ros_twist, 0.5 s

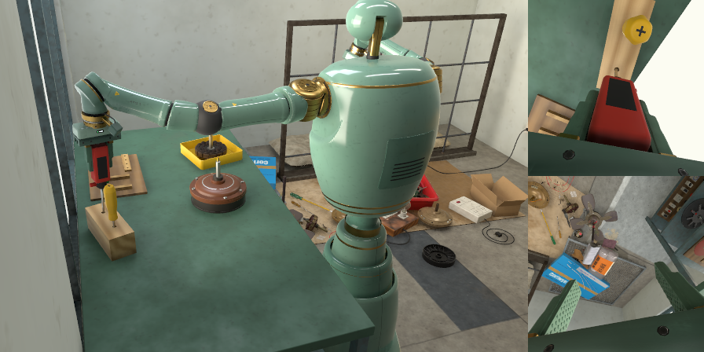R 602 -316 213, 27 21 -94, -56 83 2, 89. L 160 822 223, 3 4 -100, -16 99 4, 42. Base. Camera -1093 1008 842, 77 -43 -47, -47 -88 4

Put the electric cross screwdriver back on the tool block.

right_twist: {linear: {x: 0.000, y: 0.000, z: 0.000}, angular: {x: 0.00, y: 0.00, z: 0.00}}
right_gripper: {position: 0.089}
left_twist: {linear: {x: 0.001, y: 0.000, z: -0.086}, angular: {x: 0.00, y: 0.00, z: 0.00}}
left_gripper: {position: 0.032}
cmd_vel: {linear: {x: 0.000, y: 0.000}, angular: {z: 0.000}}
